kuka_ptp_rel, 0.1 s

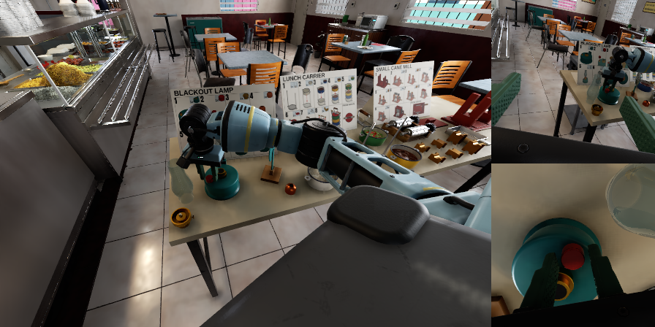R joints 95 31 -73 80 -106 96 -86, 574 -199 926, 0 -2 -100, 73 68 -1, 34. L joints 19 39 68 140 -66 80 -12, 302 369 1223, 75 -65 -7, -66 -75 -4, 110. Torso joints 450. Base. Head -36 42. Camera 156 -49 1371, 60 -43 -67, -58 -81 0

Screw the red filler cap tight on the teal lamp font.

R: GRIP(0.0)
